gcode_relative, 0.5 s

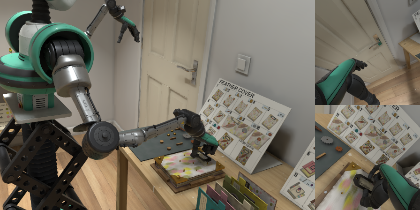R 479 -439 47, -1 2 -100, 99 -11 -1, 20, tips 17 22 107, 17 70 108, 6 45 63, -10 43 56, -22 42 51. L 537 259 382, 0 0 -100, -100 0 0, 96, tips 15 12 123, 21 -106 124, 4 -106 125, -13 -107 122, -28 -104 102. Base. Camera -260 -1100 651, 56 74 -38, 81 -58 7

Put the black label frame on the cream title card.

T1 G91 G1 X0.4 Y0.0 Z-10.7 A3.3 B0.0 C-0.3 S5.0
